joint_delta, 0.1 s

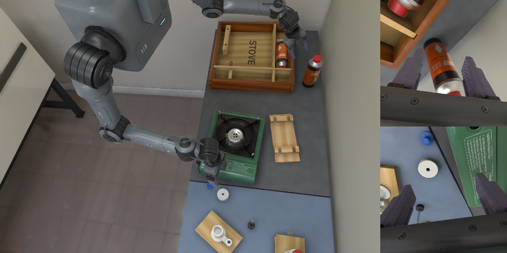R joints -13 4 -6 104 -13 -81 20, 383 -212 147, 16 0 -99, 0 100 0, 94. L joints 9 30 12 70 -45 -52 -13, 521 522 174, 37 11 -92, 64 69 34, 60. Torso joints 677. Base. Camera 576 -583 1262, -31 41 -86, 90 41 -13

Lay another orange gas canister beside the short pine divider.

L470472504562611526541500 B500500500
